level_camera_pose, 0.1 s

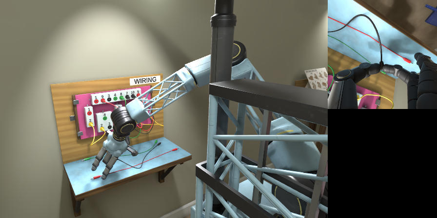R -242 522 933, -29 84 45, -54 24 -80, 5, tips 0 -17 157, 30 94 177, 0 11 160, -30 95 177. Base. Camera 1342, 0 29 96, 100 1 0
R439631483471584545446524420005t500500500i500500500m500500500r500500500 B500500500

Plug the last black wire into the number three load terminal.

R445626483484581557444540428000t500513491m500479486
